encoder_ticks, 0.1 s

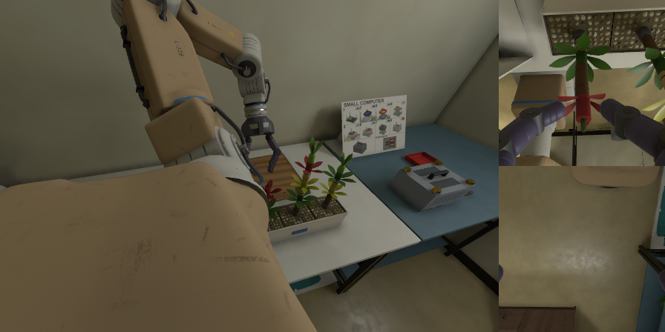R joints 126 22 -103 103 -84 32 80, 366 -182 307, 0 0 -100, 0 100 0, 126, tips 0 -74 146, 0 74 147. L joints 26 134 -49 122 -44 54 -69, 162 454 271, 2 -50 -87, 100 3 0, 28, tips 0 23 146, 0 -22 147. Torso joints 517. Base. Head 77 40. Camera 38 84 616, 17 74 -65, 97 -23 0
3485,2298,879,3225,1098,2410,2954,126,0,-74,146,0,74,147,2341,3577,1490,3433,1553,2660,1261,28,0,23,146,0,-22,147,517,0,0,2048,2923,2508

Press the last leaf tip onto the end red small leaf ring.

3485,2297,879,3225,1098,2410,2954,126,0,-74,146,0,74,147,2303,3558,1404,3346,1556,2669,1137,29,0,23,146,0,-22,147,517,0,0,2048,2922,2508
